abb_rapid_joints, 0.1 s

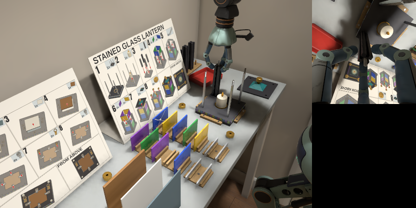R joints 18 9 117 7 45 -101, 370 -111 931, 0 4 -100, 20 98 4, 31, tips 0 -22 146, 22 12 146, -21 11 146. Torso joints 216. Base. Camera 158 774 1396, 39 -71 -58, -89 -46 -3
MoveAbsJ [17.6,8.9,117.0,7.0,45.5,-100.7], vmax, fine, tool0;
g_MoveTo 31.3;
Set_thumb [0.0,-22.0,145.6];
Set_index [22.0,11.7,145.7];
Set_middle [-21.4,10.8,146.1];
Set_torso [216.0];
Set_base [0.0,0.0,0.0];

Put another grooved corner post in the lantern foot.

g_MoveTo 35.4;
Set_thumb [0.0,-26.1,146.2];
Set_index [21.9,12.2,146.5];
Set_middle [-22.7,13.1,146.1];
Set_base [0.1,0.1,0.0];
